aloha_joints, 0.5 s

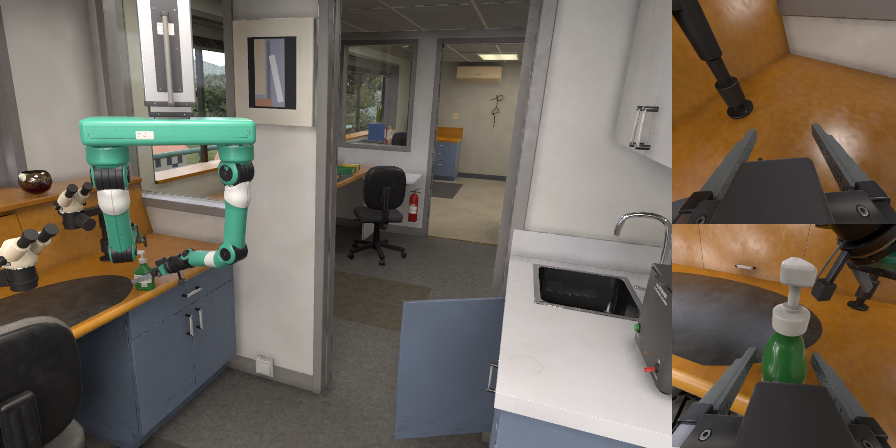R joints -41 -1 81 53 -25 -60, 291 165 811, 41 81 -41, 89 -45 1, 80. L joints 0 11 88 0 -42 0, 535 200 871, 84 0 -54, 0 -100 0, 80. Torso joints 613. Base. Camera -1594 3 1559, 90 -33 -28, -34 -94 3
[0.000, 0.199, 1.533, -0.001, -0.732, 0.000, 1.00, -0.722, -0.019, 1.413, 0.928, -0.434, -1.049, 1.00, 0.613, 0.000, 0.000, 0.000]

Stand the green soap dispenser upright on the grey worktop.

[0.000, 0.199, 1.533, 0.000, -0.732, 0.000, 1.00, -0.722, -0.019, 1.413, 0.927, -0.434, -1.047, 0.48, 0.613, 0.000, 0.000, 0.000]
